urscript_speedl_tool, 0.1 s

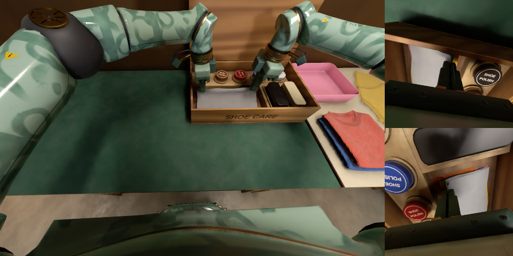R 245 365 401, -10 99 -1, 2 -1 -100, 2. L 42 367 394, 10 99 -1, -1 1 100, 2. Base. Head -3 60. Camera 1197, 0 87 50, 100 0 0

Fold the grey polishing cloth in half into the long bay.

speedl(in_tool([0.004, -0.013, 0.024, 0.00, 0.00, 0.00]), a=5) # right
rq_move(255) # right
speedl(in_tool([0.001, 0.013, 0.023, 0.00, 0.00, 0.00]), a=5) # left
rq_move(255) # left
set_base([0.000, 0.000, 0.00])
set_head([0.00, 0.00])
